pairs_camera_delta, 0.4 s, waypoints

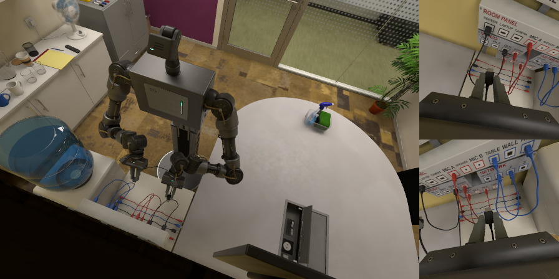R -400 205 1060, -19 92 35, -95 -26 17, 19. L -209 292 1032, -28 90 34, -95 -30 0, 19. Base. Camera 2128, 11 -52 -85

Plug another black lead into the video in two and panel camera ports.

R: position x=+1 y=+25 z=-37 rotation rx=-1.5 ry=-3.7 rz=+0.3 grip=-19 | L: position x=-29 y=+61 z=-15 rotation rx=-4.0 ry=+2.8 rz=+1.6 grip=-19 | base forward=+0 left=+0 turn_left=+0.0
